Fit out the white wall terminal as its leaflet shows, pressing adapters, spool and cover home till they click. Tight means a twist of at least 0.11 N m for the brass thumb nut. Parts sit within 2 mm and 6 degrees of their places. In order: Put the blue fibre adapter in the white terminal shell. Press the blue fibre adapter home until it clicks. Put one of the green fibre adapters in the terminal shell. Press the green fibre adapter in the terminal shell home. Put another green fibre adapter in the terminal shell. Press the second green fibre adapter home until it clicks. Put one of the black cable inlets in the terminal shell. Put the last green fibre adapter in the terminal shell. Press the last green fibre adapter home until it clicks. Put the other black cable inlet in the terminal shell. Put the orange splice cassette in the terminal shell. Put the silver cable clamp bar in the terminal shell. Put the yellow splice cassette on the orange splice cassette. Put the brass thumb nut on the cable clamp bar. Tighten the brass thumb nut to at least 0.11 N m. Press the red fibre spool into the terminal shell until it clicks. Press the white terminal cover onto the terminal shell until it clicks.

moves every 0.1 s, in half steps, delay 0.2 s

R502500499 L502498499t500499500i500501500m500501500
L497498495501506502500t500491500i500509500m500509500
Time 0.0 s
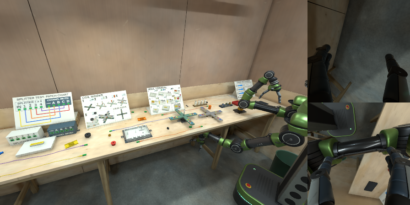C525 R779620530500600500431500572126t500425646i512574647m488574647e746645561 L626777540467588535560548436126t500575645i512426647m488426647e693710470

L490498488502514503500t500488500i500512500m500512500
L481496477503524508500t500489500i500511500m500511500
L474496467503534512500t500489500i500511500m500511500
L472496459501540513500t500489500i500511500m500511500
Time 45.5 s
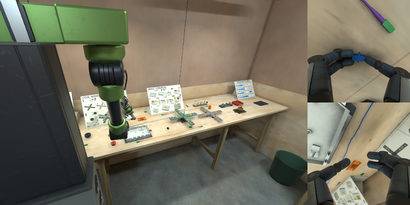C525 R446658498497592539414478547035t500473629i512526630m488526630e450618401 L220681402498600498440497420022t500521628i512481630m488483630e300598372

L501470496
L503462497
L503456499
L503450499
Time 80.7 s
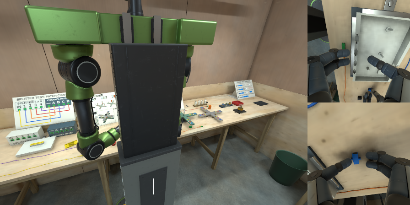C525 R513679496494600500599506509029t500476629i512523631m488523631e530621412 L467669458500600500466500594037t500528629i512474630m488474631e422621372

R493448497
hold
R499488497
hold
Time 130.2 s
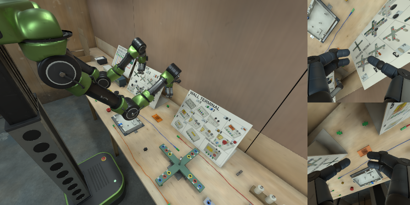C538 R530644460499600503516503401035t500473629i512526631m488526631e468623395 L484621502500600500523500597038t500528629i512473631m488473631e415619466

R497554500e502554501 L498554499e502554501
R497554500e502554501 L498554499e502554501
R497554500e502554501 L498554499e502554501
R496552499e502554501 L496554499e502554501
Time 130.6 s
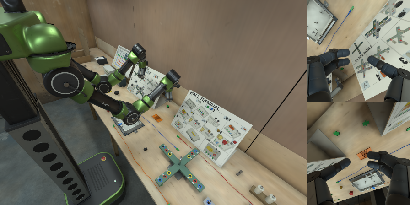C538 R530653460499600503516503401035t500473629i512526631m488526631e468632395 L484630502500600500523500597038t500528629i512473631m488473631e415628466

R497552498e502552501 L496552499e502554501
R498550499e503552502 L496550499e502552501
R498552499e503552502 L497552500e502552501
R497552500e503552502 L497554500e502552501
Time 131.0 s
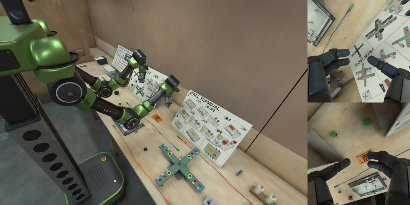C538 R529662459499600503516503401035t500473629i512526631m488526631e468641395 L483639502500600500523500597038t500528629i512473631m488473631e415637466

R497552500e502552501 L498554499e502552501
R497548500e503550502 L498548499e503550502
R498540499e505548504 L498540499e508546503
R498526499e506536505 L497526500e508534503
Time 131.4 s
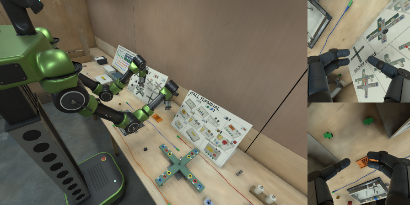C538 R530672460499600503516503401035t500473629i512526631m488526631e468652395 L483649502500600500523500597038t500528629i512473631m488473631e415648466

hold
hold
hold
hold
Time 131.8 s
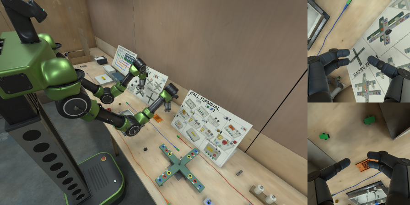C538 R530676459499600503516503401035t500473629i512526631m488526631e469657395 L484652502500600500523500597038t500528629i512473631m488473631e416652467

Lt500501501i500499501m500499501
Lt500510509i500491508m500491508
Lt500526516i500475516m500475516
Lt500536515i500462515m500462515
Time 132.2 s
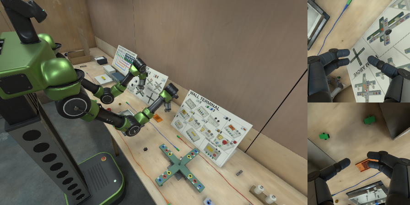C538 R530676459499600503516503401035t500473629i512526631m488526631e469657395 L483652502500600500523500597039t500529630i512472631m488472632e416652467

Lt500535507i500468508m500468508
Li500482501m500482501
Lt500511498i500490498m500490498
Lt500504499
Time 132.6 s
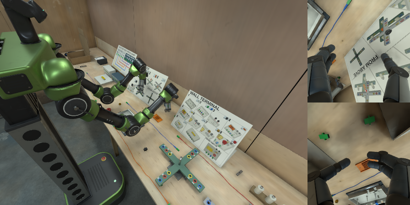C538 R530676459499600503516503401035t500473629i512526631m488526631e469657395 L483652502500600500523500597123t500571646i512432648m488431648e416652467

Li500496499
R504500508 Lt500493500i500507500m500506500
R519500527 Lt500488500i500512500m500512500
R536500552 Lt500488500i500512500m500512500
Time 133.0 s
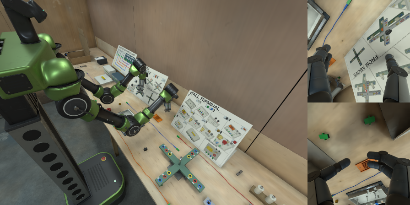C538 R530676460499600503516503401035t500473629i512526631m488526631e469657395 L483652502500600500523500597126t500573646i512428647m488428647e416652467

R546500585497498500500 Lt500489500i500511500m500510500
R545504607498496499500 Lt500489500i500511500m500511500
R536516618500494500500 Lt500489500i500511500m500511500
R524528611501494498500 Lt500489500i500511500m500511500
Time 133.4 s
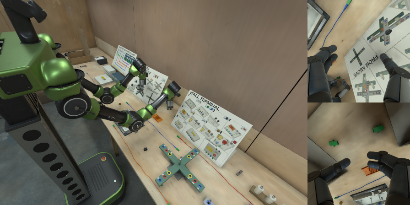C538 R537676471499600501517501401035t500473629i512526631m488526631e475648403 L483653502500600500523500597097t500558646i512444647m488443647e416652467

R509538584 Lt500489500i500511500m500511500
R498538556502496497500 Lt500489500i500512500m500511500
R494526528502498497500 Lt500489500i500512500m500511500
Lt500488500i500512500m500512500
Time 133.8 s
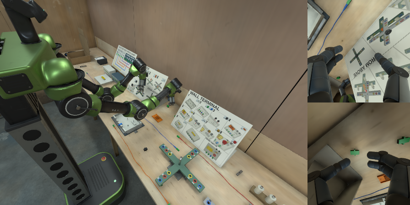C538 R540682487499600501519501402035t500473629i512526631m488526631e479638412 L483653502500600500523500597070t500544646i512458647m488457647e416653466

R498502503 Lt500499500i500501500m500501500
Lt500494499i500505499m500505499
Li500504500m500505500
Lt500494499i500505499m500505499
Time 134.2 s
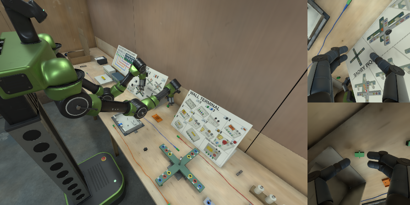C538 R539684488500600502520502402035t500473629i512526631m488526631e479637412 L483653502500600500523500597055t500537646i512466647m488464647e416653466

R497500498 Lt500490498i500508499m500508499
R494510498501506498500 Lt500498500i500502500m500502500
R490522497501510498500 Lt500494499i500505499m500505499
R488530496500512500500 Lt500504502i500497501m500498501
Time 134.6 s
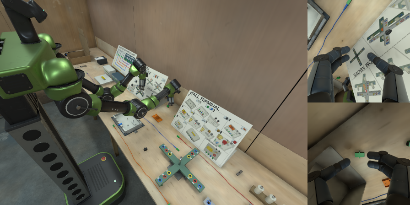C538 R539684488500600502519502402035t500473629i512526631m488526631e478638412 L483653502500600500523500597038t500527644i512473646m488472646e416653466

R488534496500510500500 Lt500504501
R492534497 Lt500504501
R494534498 Lm500499500
R497530498
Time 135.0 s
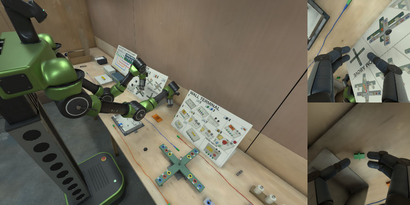C538 R538690488500600502514502401035t500473629i512526631m488526631e476641411 L483653502500600500523500597043t500530645i512471647m488471647e416653466

R497522498
hold
R498504499
hold
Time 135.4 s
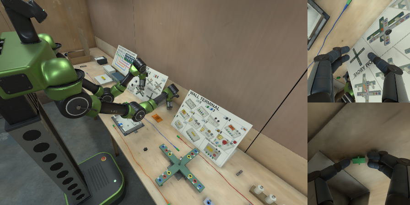C538 R538694488500600502513502401035t500473629i512526631m488526631e476642411 L483653502500600500523500597043t500530646i512470647m488470647e416653466

Ri500501500
hold
Rt500499501
R498500499
R497496498
hold
R497500498
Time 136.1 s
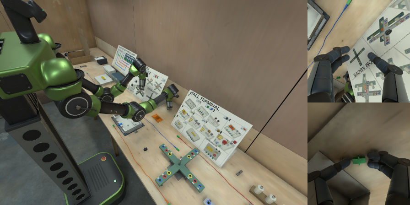C538 R538694488500600502513502401035t500473629i512526631m488526631e476642411 L483653502500600500523500597043t500530646i512470647m488470647e416653467

R496502499t500499500
Rt500501500i500499500m500499500
Rt500505500i500495500m500495500
hold
R498502499t500505500i500495500m500495500
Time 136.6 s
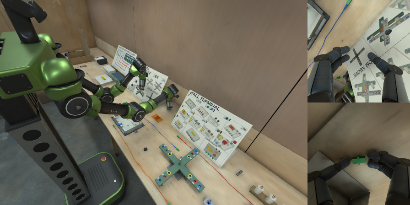C538 R537694488500600503513503401035t500473629i512526631m488526631e476642411 L483652502500600500523500597043t500530646i512470647m488470647e416653467

Rt500505500i500495500m500495500
Rt500501500i500499500m500499500
Rt500502499i500498499m500498499
R498498496
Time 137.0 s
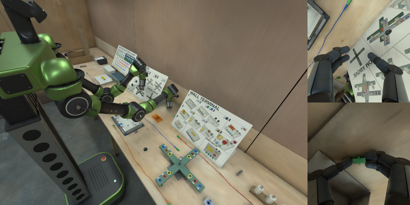C538 R537694488500600503513503401024t500479629i512520631m488520631e476642411 L483653502500600500523500597043t500530646i512470647m488470647e416653467

R497490498t500502499
R497482498t500502500
R498476499
R498470499
R498462499
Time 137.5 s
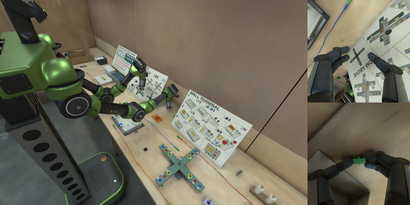C538 R537693488500600502513502401023t500480629i512520630m488519630e476642410 L483653502500600500523500597043t500530646i512470647m488470647e416653467

R498454499i500498500
R497448500
R497448500
R497450500
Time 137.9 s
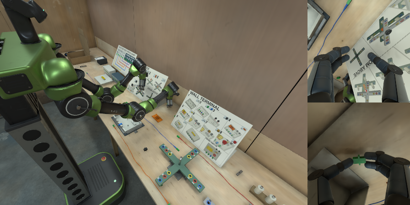C538 R537688488500600502513502401022t500480629i512520630m488519630e476642411 L483653502500600500523500597043t500530646i512470647m488470647e416653466

R497462498
hold
hold
R498496499
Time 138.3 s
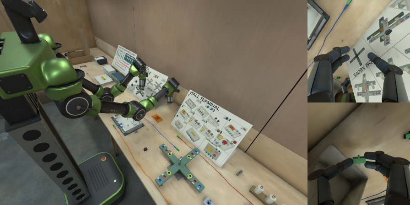C538 R537680488500600502513502401022t500480629i512519631m488519630e477641412 L483653502500600500523500597043t500530646i512470647m488470647e416653466

hold
hold
R500490493500502500500 L484500518
R501484486 L467500540
R504482475 L446500567
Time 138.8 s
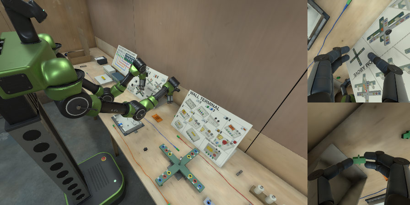C538 R537679488500600502513502401022t500480629i512519631m488519630e477640412 L483653502500600500523500597043t500530646i512470647m488470647e416653466

R503486470497500500500 L433500585
R502490464 L425500596
R501494463 L421500601500498500500
R499496462 L421500601
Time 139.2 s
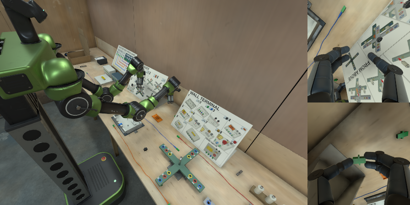C538 R538677485500600502512502401022t500480629i512519631m488519630e477641410 L477653511500600500523500597043t500530646i512470647m488470647e412654471

R496496462 L419500600
R496498462 L419500600
R496498462 L419498600
R496498462 L419498600
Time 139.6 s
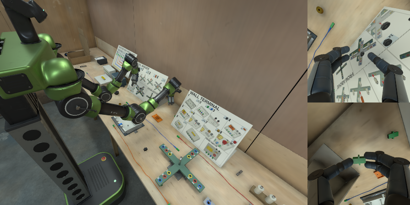C538 R538676479500600501513501401022t500480629i512519631m488519630e477644407 L464653527500600499522501598043t500530646i512470647m488470647e406656479

R495500461 L419500600503498500500
R497504460 L419500600
R496510462502500501500 L420500595
R497514468 L431498581
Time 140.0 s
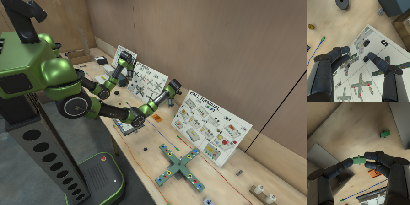C538 R538676472500600501513501401022t500480629i512519631m488519630e475648403 L449653546500600500521500598043t500530646i512470647m488470647e398657489

R497514475 L448498561
L469498537
L485498516
hold
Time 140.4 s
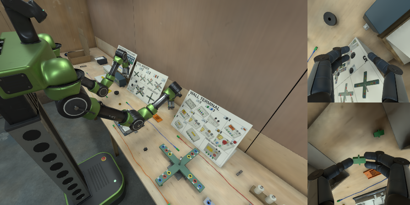C538 R538678467500600502513502401022t500480629i512519631m488519630e474651400 L439653559500600500521500598043t500530646i512470647m488470647e393656495

R500500497
R500500497501500498500
hold
R498498499
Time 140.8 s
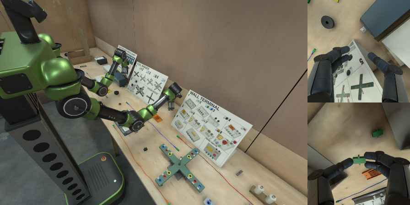C538 R538679466500600502513502401022t500480629i512519631m488519630e474651399 L438653561500600500521499598043t500530646i512470647m488470647e393656495

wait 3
R498498496
L500498497
hold
hold
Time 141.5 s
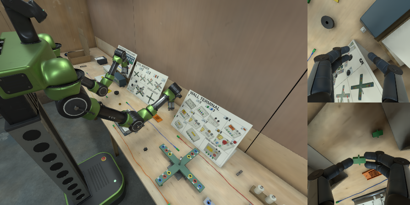C538 R538679466500600502513502401022t500480629i512519631m488519630e474652399 L438653561500600501521499598043t500530646i512470647m488470647e393656495

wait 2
R498492499e503488502 L498490499e502490501
R498478499t500503499i500497499m500499501e503474502 L498476499e502476501
R498460499e503458502 L498458499e502458501
R500444497e505446504 L497444498e503446502
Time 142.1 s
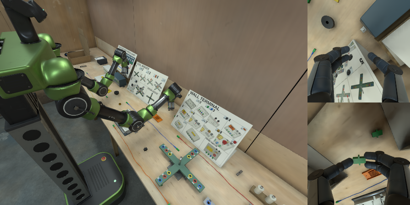C538 R538678466500600502513502401022t500480629i512519631m488519630e474652399 L438653561500600501521499598043t500530646i512470647m488470647e393656495

R500430497t500502499e506438505 L497432498e505438506
R500432497e505438504 L497434498e505438506
R498436499e505440504 L500436497e505438504
R498442499e503442502 L500442497e503442502
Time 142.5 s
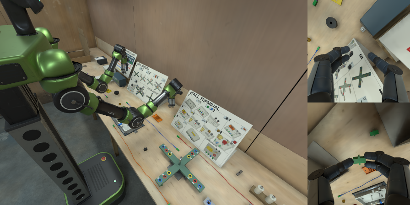C538 R538669466500600502513502401022t500480629i512519631m488519631e474644399 L438643561500600501521499598043t500530646i512470647m488470647e393649495

R498444499e503442502 L500444497e503444502
R498446499e503444502 L498446499e502444501
R498446499e502444501 L498446499e502444501
R498446499e502442501 L498446499e502444501
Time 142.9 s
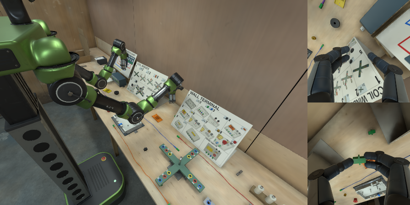C538 R538660466500600502513502401022t500480629i512519631m488519631e474635399 L438634561500600501521499598043t500530646i512470647m488470647e394639496

R498450499e502442501 L498450499e500446500
R498458496e500446500 L498458496e498450496
R498474496 L498474496
hold
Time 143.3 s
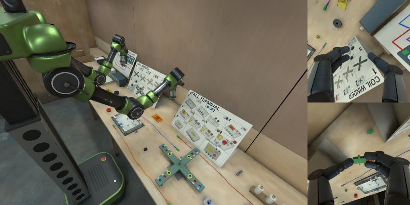C538 R538651466500600502513502401022t500480629i512519631m488519631e474626399 L438625561500600501521499598043t500530646i512470647m488470647e393630496

R498496499
L500496500
hold
hold
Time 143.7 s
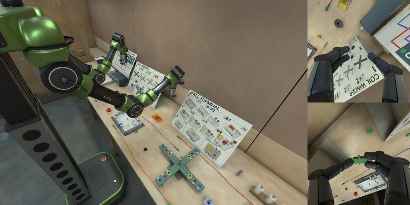C538 R538649466500600502513502401022t500480629i512519631m488519631e474622399 L438624560500600501521499598043t500530646i512470647m488470647e393627495

hold
R492500497498492496500
R486504495499482492500
R479510494496470485500i500498499m500498499
R474512495497462480500
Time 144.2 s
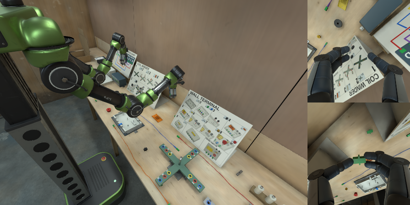C538 R537649466501600502515502401022t500480629i512519631m488519631e473622399 L438623561500600501521499598043t500530646i512470647m488470647e393626495

R471512495497458478500
R469514494497456478500
R469514494496456479500
R469516494494456478500
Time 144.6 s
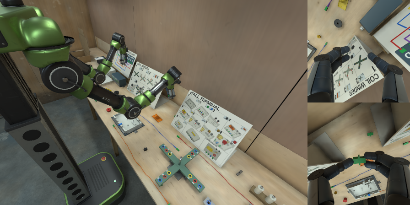C538 R534651465512599502535498406022t500480629i512519631m488519631e468626398 L438623561500600501521499598043t500530646i512470647m488470647e393626495

R469516494494456478500
R469516494495456476500
R469516494497456478500
R468516493496456479500
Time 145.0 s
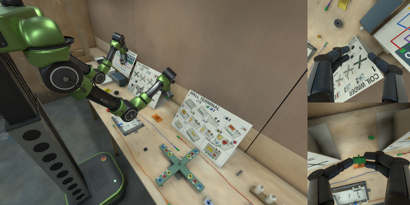C538 R530654465522597503554490416022t500480629i512519631m488519631e465629397 L438623561500600501521499598043t500530646i512470647m488470647e393626495

R468516493496456479500
R468516493494456478500
R469516494495456476500
R470516493497456478500
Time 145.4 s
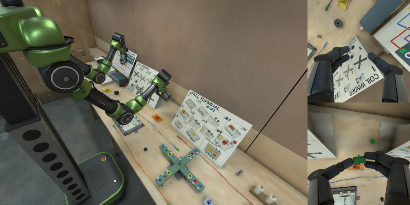C538 R524657464535593509573479435022t500480629i512519631m488519631e457634394 L438623561500600501521499598043t500530646i512470647m488470647e393626495

R469516491497456478500
R469516491497456478500
R469516491495456476500
R469516491494456478500
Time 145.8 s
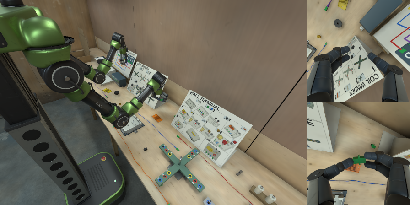C538 R520660463544588517584467456022t500480629i512519631m488519631e451638390 L438623561500600501521499598043t500530646i512470647m488470647e393626495

R469516491494456478500
R469514491494456478500
R469514491497456478500
R469514491497456478500
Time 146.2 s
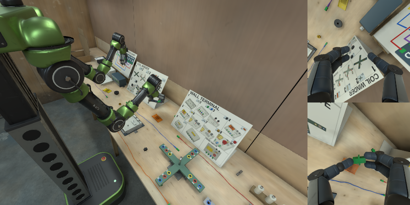C538 R515662462549583527587455479022t500480629i512519631m488519631e446641386 L438623561500600501521499598043t500530646i512470647m488470647e393626495

R467514490496456479500
R468514489494456478500
R468512489494456478500
R468510489494456478500
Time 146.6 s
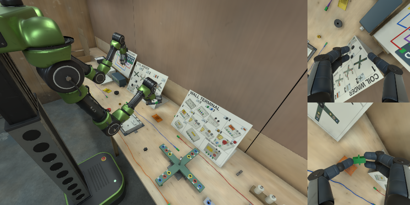C538 R511664462551578537584445499022t500480629i512519631m488519631e441643383 L438623561500600501521499598043t500530646i512470647m488470647e393626495

R468510489493456480500
R468508489493456480500
R468508489492456481500
R467506487492456481500
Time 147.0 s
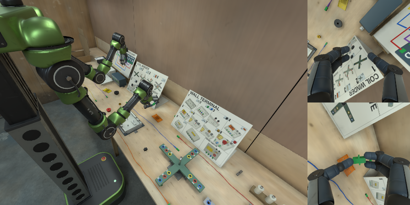C538 R505667460550572548572435524022t500480629i512519631m488519631e435646377 L438623561500600501521499598043t500530646i512470647m488470647e393626495

R467506487490456480500
R467506487490454480500
R465504486490454480500
R465504486489454482500
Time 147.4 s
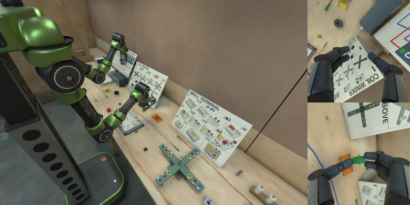C538 R500668459545570556558430541022t500480629i512519631m488519631e432647374 L438623561500600501521499598043t500530646i512470647m488470647e393626495

R465502486489456482500
R465502486488456483500
R464502485488456483500
R462502484486456482500
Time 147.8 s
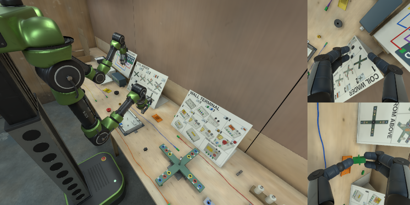C538 R494668457536569563534427560022t500480629i512519631m488519631e428647370 L438623561500600501521499598043t500530646i512470647m488470647e393626495

R462502484486456482500
R462502484485456484500
R461502485485456484500
R459502484486456482500
